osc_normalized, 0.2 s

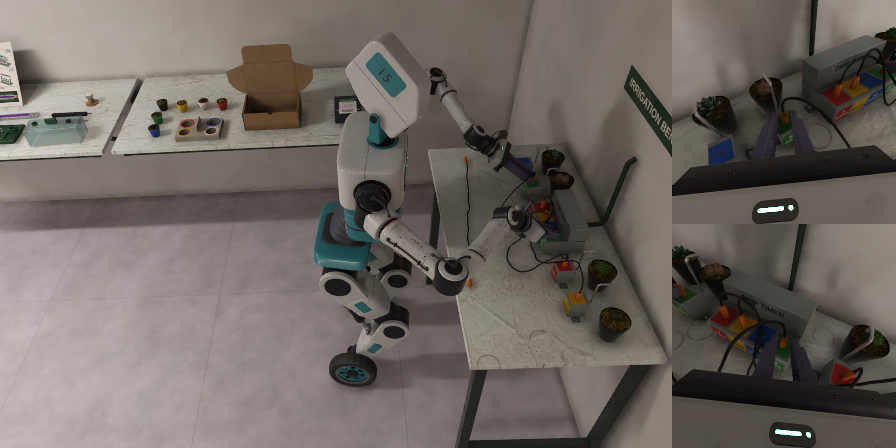R 633 -89 89, 70 39 -60, 49 -87 0, 23. L 594 191 85, 82 -21 -53, -25 -97 0, 23. Base. Camera 171 -1424 1426, -13 70 -71, 99 13 -6

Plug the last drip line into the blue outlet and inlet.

[-0.113, -0.060, 0.094, -0.024, 0.019, 0.014, 0.64, -0.113, 0.038, 0.082, 0.016, 0.012, -0.014, 0.64, 0.000, 0.000, 0.000]
